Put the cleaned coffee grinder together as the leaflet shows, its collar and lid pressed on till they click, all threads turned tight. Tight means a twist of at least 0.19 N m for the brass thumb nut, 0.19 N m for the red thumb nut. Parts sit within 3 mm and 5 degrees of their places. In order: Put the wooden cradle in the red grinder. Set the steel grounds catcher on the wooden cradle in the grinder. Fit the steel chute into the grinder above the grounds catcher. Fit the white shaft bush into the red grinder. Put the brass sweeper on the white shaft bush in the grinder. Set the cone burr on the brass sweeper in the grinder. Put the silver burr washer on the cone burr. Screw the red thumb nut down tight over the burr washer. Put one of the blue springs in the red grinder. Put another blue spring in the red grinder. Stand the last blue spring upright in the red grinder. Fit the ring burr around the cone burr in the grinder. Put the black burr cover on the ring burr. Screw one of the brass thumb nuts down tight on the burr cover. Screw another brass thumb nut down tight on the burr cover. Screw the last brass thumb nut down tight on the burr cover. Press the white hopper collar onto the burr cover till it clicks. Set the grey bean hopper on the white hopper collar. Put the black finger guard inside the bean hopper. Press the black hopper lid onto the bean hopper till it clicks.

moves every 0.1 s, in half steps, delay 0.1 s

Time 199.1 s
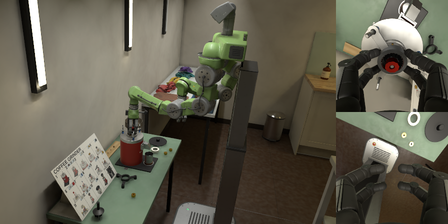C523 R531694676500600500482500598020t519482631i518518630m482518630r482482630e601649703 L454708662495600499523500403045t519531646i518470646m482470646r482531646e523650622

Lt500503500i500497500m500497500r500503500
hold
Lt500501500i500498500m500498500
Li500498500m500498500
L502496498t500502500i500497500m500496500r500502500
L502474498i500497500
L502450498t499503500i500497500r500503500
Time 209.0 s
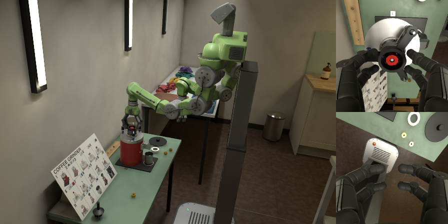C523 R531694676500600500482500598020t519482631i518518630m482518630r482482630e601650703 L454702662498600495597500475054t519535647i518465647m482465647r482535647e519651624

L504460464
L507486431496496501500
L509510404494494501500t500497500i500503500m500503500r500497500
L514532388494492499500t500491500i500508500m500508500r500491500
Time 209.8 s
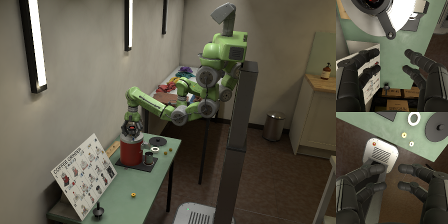C523 R531694676500600499482501598020t519482631i518518630m482518630r482482630e601650702 L457703632498600491598500482047t519531647i518468646m482469646r482531647e529656610

L519572401490496502500t500496500e540528470
L519574401492496502500t500497500i500504500m500505500e537522473
L519576401492496502500t500497499i500503499r500497499
L521578403492494502500t500497500i500503500r500497499
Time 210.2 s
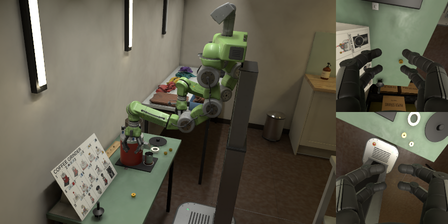C523 R531694676500600499482501598020t519482631i518518630m482518630r482482630e601650702 L461718611498599485599500485037t519526647i518473646m482474646r482525647e537662604

L518578406490496502500t500499500i500501500
L518580406490496502500t500499500i500502500m500503500r500497500
L516580406490496502500t500501500i500500501m500500501r500501500
L516580408490496502500m500499500
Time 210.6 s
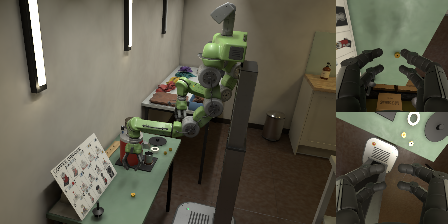C523 R531694676500600500482500598020t519482631i518518630m482518630r482482630e601650702 L464735590498598480599500488032t519524646i518475646m482476646r482523646e542667600

L517578412490496502500
L514564425r500501501
L510546444495498503500
L505524470
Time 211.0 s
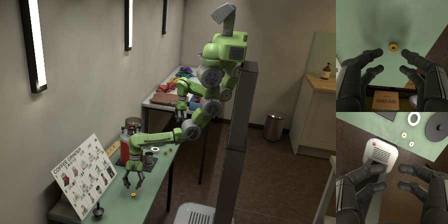C523 R531694676500600500482500598020t519482631i518518630m482518630r482482630e601650702 L467751572498597475600499491033t519525646i518475647m482475646r482524646e542670598

hold
hold
hold
hold
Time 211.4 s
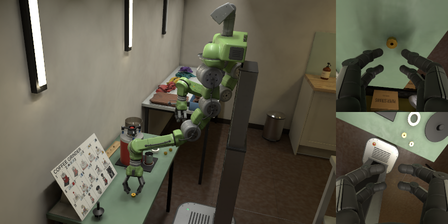C523 R531694676500600500482500598020t519482631i518518630m482518630r482482630e601650702 L468754568497596473600500492033t519525646i518475647m482475646r482524647e542670597

hold
L500500500
hold
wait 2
L500518502
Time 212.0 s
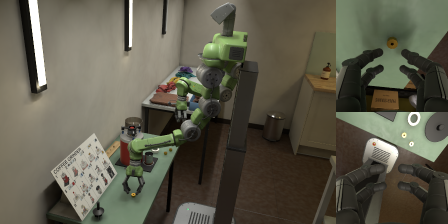C523 R531694676500600500482500598020t519482631i518518630m482518630r482482630e601650702 L468754568497596473600500492033t519525646i518475647m482475646r482524647e542670597

L500536502498500498500t500498500i500502499m500502500r500498499
L500542500t500497499i500507498m500505499r500493498
L500536500t500499500i500502500m500502500r500499500
L502522502t500496499i500507498m500506498r500494498
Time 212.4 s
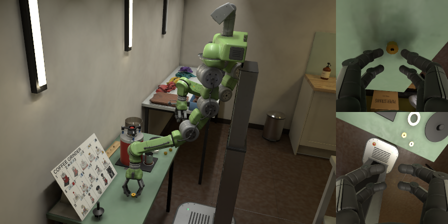C523 R531694676500600500482500598020t519482631i518518630m482518630r482482630e601650702 L467760568498596472600499492030t519523646i518477646m482477646r482522646e539670597

Lt500491498i500513496m500513496r500487496
L502498500t500500501i500498501m500499501r500502501
Li500496502m500498502r500502502
Lm500500503r500501503
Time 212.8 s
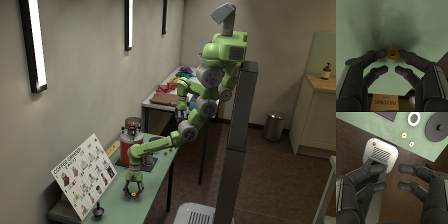C523 R531694676500600500482500598020t519482631i518518630m482518630r482482630e601650702 L467763568498596472600500492020t519519646i518483645m482485644r482514644e538671597

Lt500495498i500508498m500507498r500493498
Lt500487496i500518494m500516494r500483494
Lt500495500i500504500m500501500r500499500
Lt500498499i500503499m500501500r500499500
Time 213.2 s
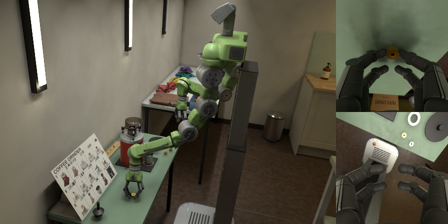C523 R531694676500600500482500598020t519482631i518518630m482518630r482482630e601650702 L467763568498596472600500492019t519519646i518484646m482489644r482511644e538671597

Lt500492497i500512495m500506498r500495498
Lt500486494i500521490m500517492r500483492
hold
Lt500485494i500521491m500514494r500486494
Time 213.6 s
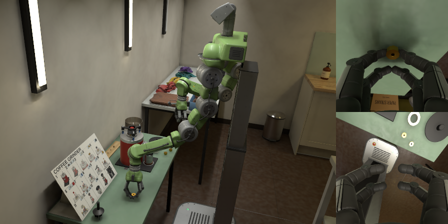C523 R531694676500600500482500598020t519482631i518518630m482518630r482482630e601650702 L467763568498596472600500492018t519518646i518484645m482494643r482506643e538671597

hold
hold
L501476504500498500500
L501450512500496500500
L498430537500492500500
